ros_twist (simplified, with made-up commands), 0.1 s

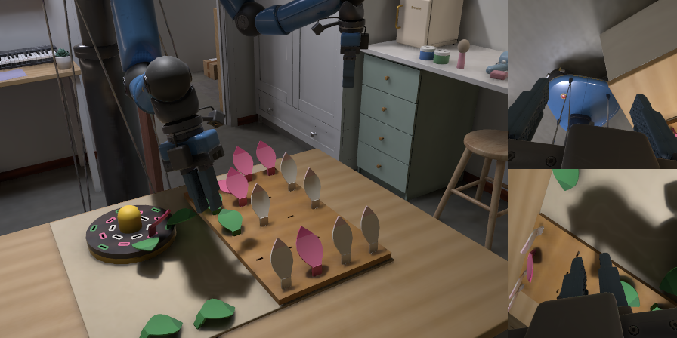R 347 -592 139, 29 -18 -94, -93 16 -32, 18. L 571 22 191, 0 0 -100, 0 -100 0, 94. Base. Camera 581 -1303 581, -18 87 -45, 98 19 -3

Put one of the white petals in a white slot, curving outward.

right_twist: {linear: {x: 0.103, y: -0.043, z: 0.002}, angular: {x: -0.52, y: 0.44, z: 1.63}}
right_gripper: {position: 0.018}
left_twist: {linear: {x: 0.000, y: 0.000, z: 0.000}, angular: {x: 0.00, y: 0.00, z: 0.00}}
left_gripper: {position: 0.094}
cmd_vel: {linear: {x: 0.000, y: 0.000}, angular: {z: 0.00}}
